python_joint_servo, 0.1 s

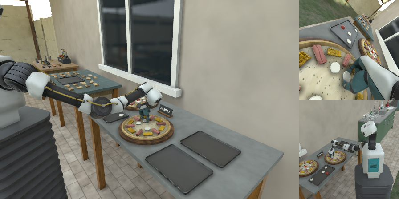R joints 39 43 56 69 -89 -83, 507 -510 39, 11 -6 -99, 50 87 0, 18, tips 15 23 125, 15 68 126, 7 44 68, -10 41 60, -22 40 55. Torso joints 396. Base. Camera -453 -925 585, 87 35 -36, 37 -93 0
arm.servo_j([0.687, 0.757, 0.971, 1.206, -1.555, -1.443])
arm.gripper.move(0.018)
arm.move_thumb(0.015, 0.023, 0.125)
arm.move_index(0.015, 0.068, 0.126)
arm.move_middle(0.007, 0.044, 0.068)
arm.move_ring(-0.010, 0.041, 0.060)
arm.move_little(-0.022, 0.040, 0.055)
torso.move(0.396)
base.move(0.000, 0.000, 0.000)

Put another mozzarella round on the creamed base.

arm.servo_j([0.687, 0.757, 0.971, 1.205, -1.555, -1.444])
arm.gripper.move(0.004)
arm.move_thumb(0.014, 0.025, 0.124)
arm.move_index(0.015, 0.066, 0.125)
